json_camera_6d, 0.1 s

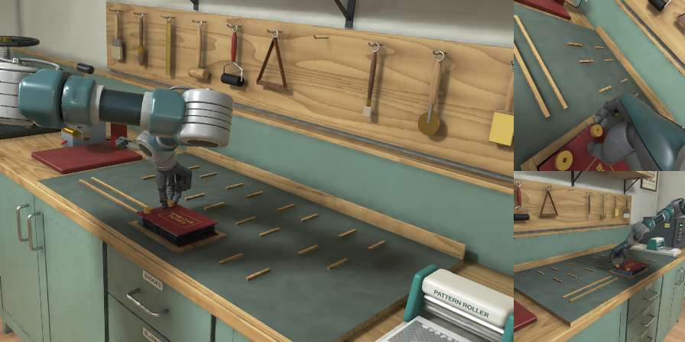R -232 78 1460, -6 95 32, 29 -29 91, 31, tips 15 24 125, 23 70 126, 6 70 125, -10 40 66, -22 39 59. Base. Camera 612, 6 -95 -31
{"arm": {"position": [-0.232, 0.078, 1.460], "rotation": [-0.954, -0.145, 0.262, 0.294, -0.290, 0.911], "gripper": 0.031, "thumb": [0.015, 0.024, 0.125], "index": [0.023, 0.070, 0.126], "middle": [0.006, 0.070, 0.125], "ring": [-0.010, 0.040, 0.066], "little": [-0.022, 0.039, 0.059]}, "base": [0.000, 0.000, 0.000]}

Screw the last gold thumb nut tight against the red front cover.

{"arm": {"position": [-0.231, 0.078, 1.461], "rotation": [-0.997, -0.062, -0.035, -0.014, -0.321, 0.947], "gripper": 0.032, "thumb": [0.015, 0.024, 0.125], "index": [0.023, 0.070, 0.126], "middle": [0.006, 0.071, 0.125], "ring": [-0.010, 0.040, 0.066], "little": [-0.021, 0.039, 0.060]}, "base": [0.000, 0.000, 0.001]}
